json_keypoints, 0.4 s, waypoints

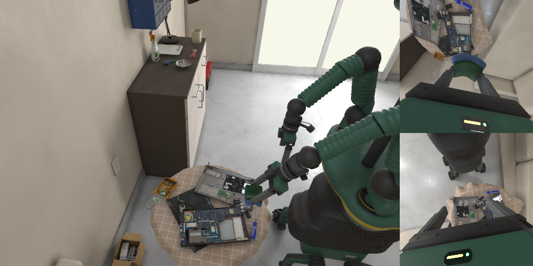R 380 -39 845, 0 0 -100, 0 100 0, 110. L 515 247 894, 57 2 -82, -4 100 -1, 63. Base. Camera 618 888 1742, 13 -74 -66, -99 -17 0
{"right": {"points": [380.2, -38.6, 964.6, 379.9, -103.8, 844.7, 379.9, 26.2, 844.4]}, "left": {"points": [446.6, 245.5, 992.5, 513.1, 288.8, 893.4, 516.2, 206.1, 893.9]}, "base": [0.0, 0.0, 0.000]}

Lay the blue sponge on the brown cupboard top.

{"right": {"points": [380.3, -38.4, 964.5, 380.1, -103.5, 844.5, 380.1, 26.5, 844.4]}, "left": {"points": [441.9, 242.9, 1033.9, 508.7, 284.9, 934.6, 510.2, 203.1, 934.7]}, "base": [0.0, 0.1, 0.000]}
